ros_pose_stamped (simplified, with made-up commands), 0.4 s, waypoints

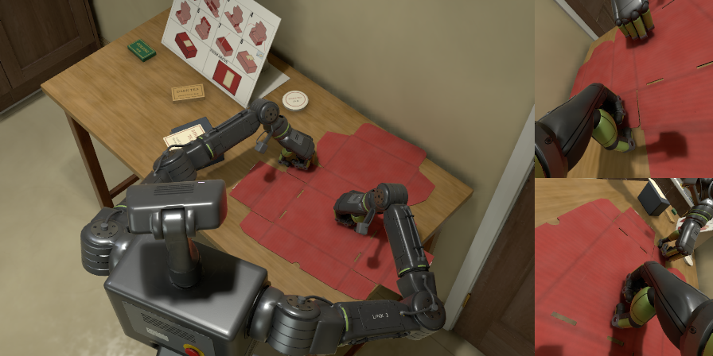R 482 -192 -3, 1 -5 -100, 19 98 -4, 5, tips 17 18 106, 19 32 83, 6 43 74, -10 40 66, -22 39 60. L 609 2 -3, 0 1 -100, -15 99 1, 7, tips 15 -16 107, 20 -32 83, 6 -44 74, -10 -40 66, -21 -39 60. Base. Camera -481 -414 1497, 54 26 -80, 41 -91 -1
right_pose: {position: {x: 0.4819, y: -0.1920, z: -0.0030}, orientation: {x: 0.096, y: 0.995, z: -0.022, w: 0.007}}
right_gripper: {position: 0.0045}
right_thumb: {thumb_x: 0.0168, thumb_y: 0.0181, thumb_z: 0.1059}
right_index: {index_x: 0.0192, index_y: 0.0316, index_z: 0.0829}
right_middle: {middle_x: 0.0058, middle_y: 0.0435, middle_z: 0.0741}
right_ring: {ring_x: -0.0101, ring_y: 0.0403, ring_z: 0.0659}
right_little: {little_x: -0.0216, little_y: 0.0390, little_z: 0.0595}
left_pose: {position: {x: 0.6086, y: 0.0018, z: -0.0029}, orientation: {x: -0.078, y: 0.997, z: 0.004, w: 0.001}}
left_gripper: {position: 0.0070}
left_thumb: {thumb_x: 0.0151, thumb_y: -0.0156, thumb_z: 0.1072}
left_index: {index_x: 0.0196, index_y: -0.0315, index_z: 0.0828}
left_middle: {middle_x: 0.0059, middle_y: -0.0437, middle_z: 0.0739}
left_ring: {ring_x: -0.0096, ring_y: -0.0398, ring_z: 0.0663}
left_little: {little_x: -0.0211, little_y: -0.0391, little_z: 0.0597}
base: {forward: 0.0000, left: 0.0000, turn_left: 0.000}

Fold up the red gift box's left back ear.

right_pose: {position: {x: 0.4800, y: -0.1898, z: -0.0202}, orientation: {x: 0.092, y: 0.996, z: -0.015, w: -0.001}}
right_gripper: {position: 0.0058}
right_thumb: {thumb_x: 0.0161, thumb_y: 0.0169, thumb_z: 0.1063}
right_index: {index_x: 0.0192, index_y: 0.0316, index_z: 0.0828}
right_middle: {middle_x: 0.0058, middle_y: 0.0435, middle_z: 0.0742}
right_ring: {ring_x: -0.0102, ring_y: 0.0404, ring_z: 0.0651}
right_little: {little_x: -0.0214, little_y: 0.0390, little_z: 0.0596}
left_pose: {position: {x: 0.6082, y: -0.0074, z: 0.0208}, orientation: {x: -0.077, y: 0.997, z: 0.002, w: -0.001}}
left_gripper: {position: 0.0056}
left_thumb: {thumb_x: 0.0161, thumb_y: -0.0174, thumb_z: 0.1060}
left_index: {index_x: 0.0192, index_y: -0.0317, index_z: 0.0830}
left_middle: {middle_x: 0.0059, middle_y: -0.0437, middle_z: 0.0732}
left_ring: {ring_x: -0.0097, ring_y: -0.0398, ring_z: 0.0654}
left_little: {little_x: -0.0206, little_y: -0.0386, little_z: 0.0592}
base: {forward: 0.0000, left: -0.0001, turn_left: 0.000}
